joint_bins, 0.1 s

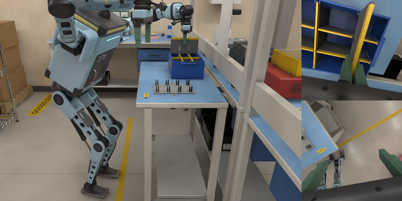R joints 2 132 40 85 126 -98 21, 484 -399 1177, 1 0 -100, 0 -100 0, 110. L joints 146 55 -107 91 -74 96 52, 529 358 1046, 0 0 -100, -29 96 0, 3. Torso joints 390. Base. Camera 793 -1332 1348, -26 88 -40, 96 29 1

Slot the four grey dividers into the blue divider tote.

128 128 128 128 128 128 128 255 127 128 128 129 127 127 128 0 128 128 128 128
